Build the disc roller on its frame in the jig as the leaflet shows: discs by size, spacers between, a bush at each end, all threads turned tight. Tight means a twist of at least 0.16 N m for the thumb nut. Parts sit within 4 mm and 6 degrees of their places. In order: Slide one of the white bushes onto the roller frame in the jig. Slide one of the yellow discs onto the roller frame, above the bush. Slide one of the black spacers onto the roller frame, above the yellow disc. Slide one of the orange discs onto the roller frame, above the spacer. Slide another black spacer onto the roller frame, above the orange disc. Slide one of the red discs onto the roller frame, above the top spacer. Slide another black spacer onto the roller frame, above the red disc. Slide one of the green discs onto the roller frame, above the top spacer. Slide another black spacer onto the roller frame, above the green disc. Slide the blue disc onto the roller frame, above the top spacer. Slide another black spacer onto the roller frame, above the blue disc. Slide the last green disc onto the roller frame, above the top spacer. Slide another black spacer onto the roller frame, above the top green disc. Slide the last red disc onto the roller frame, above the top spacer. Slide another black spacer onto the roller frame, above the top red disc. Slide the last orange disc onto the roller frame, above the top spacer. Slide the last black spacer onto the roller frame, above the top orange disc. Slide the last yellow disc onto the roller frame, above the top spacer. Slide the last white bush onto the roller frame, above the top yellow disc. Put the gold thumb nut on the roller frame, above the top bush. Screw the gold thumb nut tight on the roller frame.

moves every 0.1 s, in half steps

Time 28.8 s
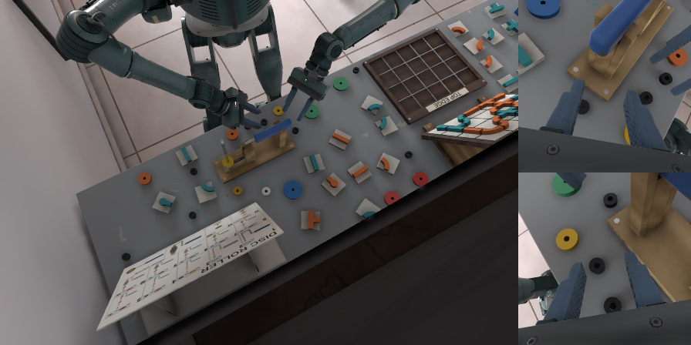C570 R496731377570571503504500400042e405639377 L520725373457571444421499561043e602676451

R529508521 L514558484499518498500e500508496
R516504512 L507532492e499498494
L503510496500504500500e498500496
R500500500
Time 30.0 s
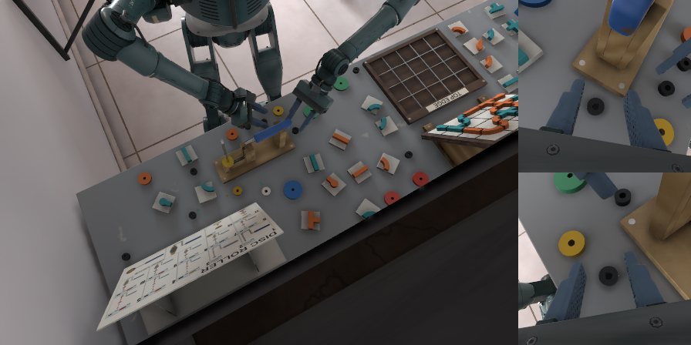C570 R500739380570571503504500400042e417638376 L522733371452571448426500567043e601677450

R501524502
R500514500500500500500
hold
R500502500
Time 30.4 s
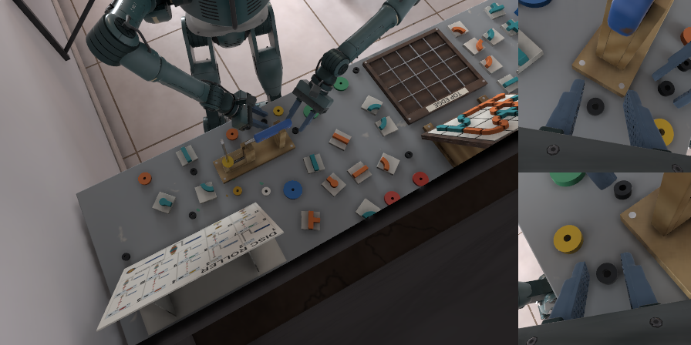C570 R500741380570571503505500400035e418641375 L522733371452571448426500567043e601677450

R500500500500500500475
R500500500
hold
hold
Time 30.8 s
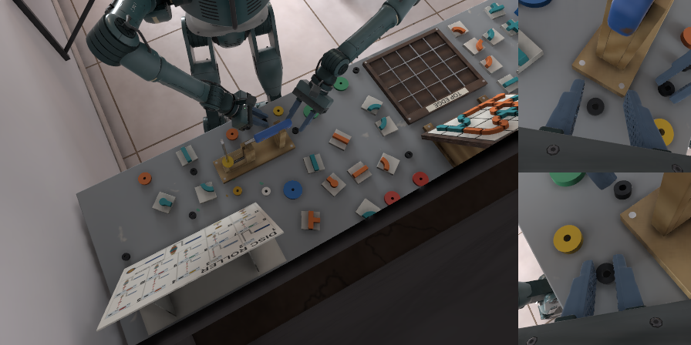C570 R500741380570571503505500400020e418641375 L522733371452571448426500567043e601677450

R500496500
R495480498
R485460497500502500500
R463444486500504500500
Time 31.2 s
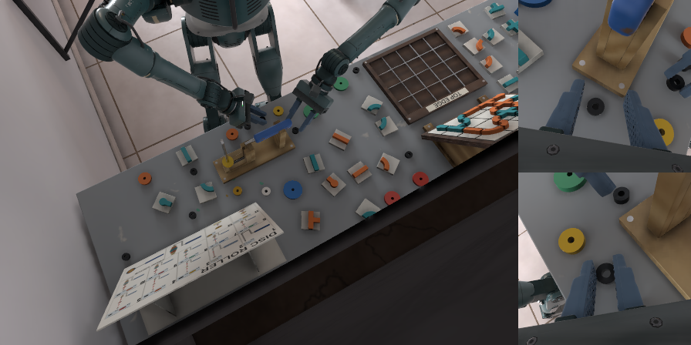C570 R498736380570571503504500400020e415639376 L522733371452571448426500567043e601677450

R443438474500504500500
R432436461 L500500500
R431436451500498500500
R432438441500496500500e353574530
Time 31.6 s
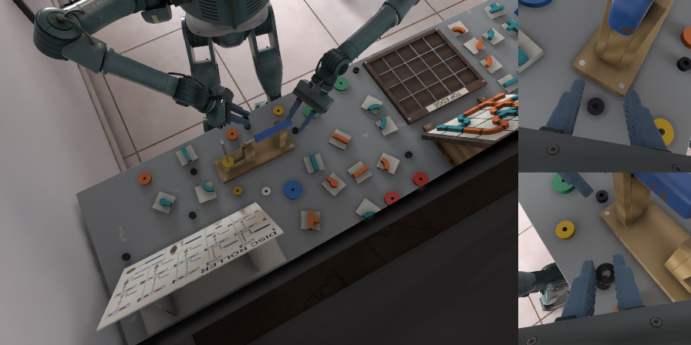C570 R484722371570571502503500400020e386642380 L522733371452571448426500567043e601677450

R433440434500494500500e392562535
R439440433500492500500e428542531
R444438432502492499500e454526524
R449432430
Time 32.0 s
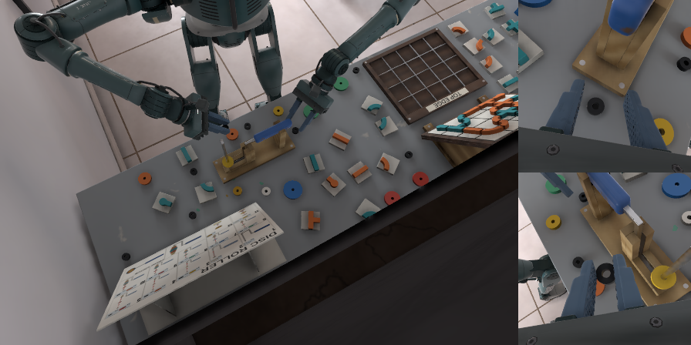C570 R471709357571570506508500400020e369652387 L522733371452571448426500567043e601677450

R454430431
R468424435501506502500
R481422442499510503500
R502436452498506501500
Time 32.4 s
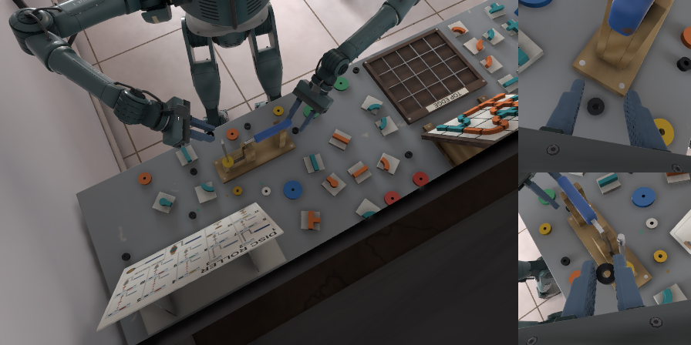C570 R465693345570571503505500400020e367650389 L522733371452571448426500567043e601677450

R512456459
R512480476
hold
R502498499
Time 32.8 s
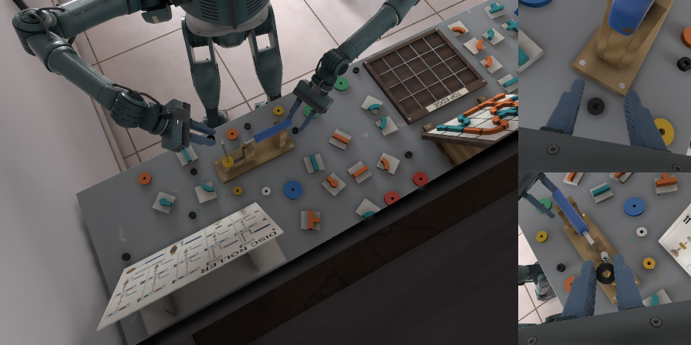C570 R467689340571571503505500400020e371648387 L522733371452571448426500567043e601677450

hold
R502500499
R513500500
R526500502
R530502502
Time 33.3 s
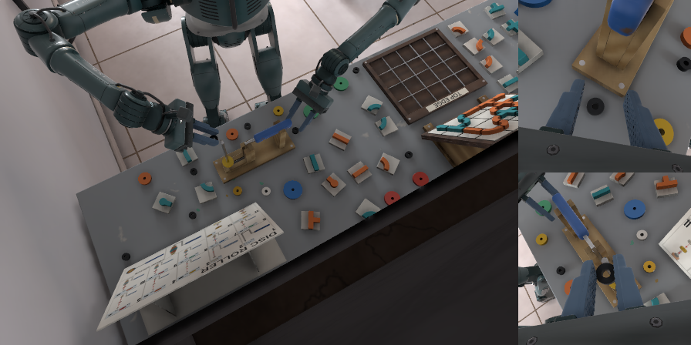C570 R470689340571571503505500400020e373648386 L522733371452571448426500567043e601677450

R524504503
R514504501e512492496
R508506502
R503512501
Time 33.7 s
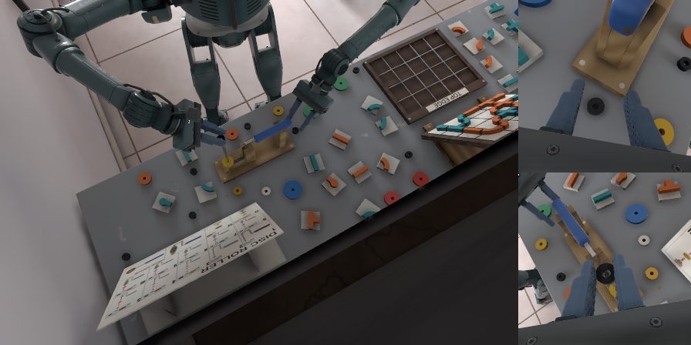C570 R473690341571571503505500400020e375647385 L522733371452571448426500567043e601677450

R500520500
R500516500
R500506500
hold
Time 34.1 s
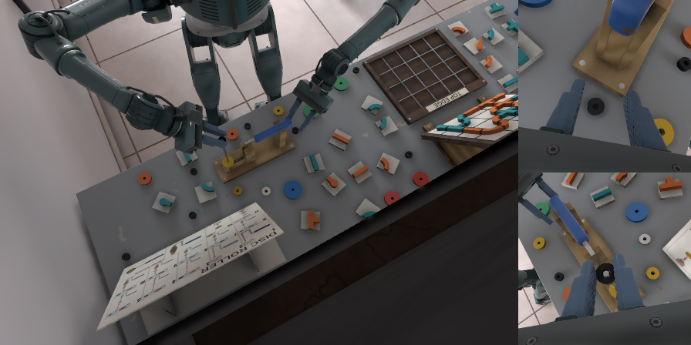C570 R473693341571571503505500400020e375648384 L522733371452571448426500567043e601677450

hold
R500520500
R500542500
R498566501
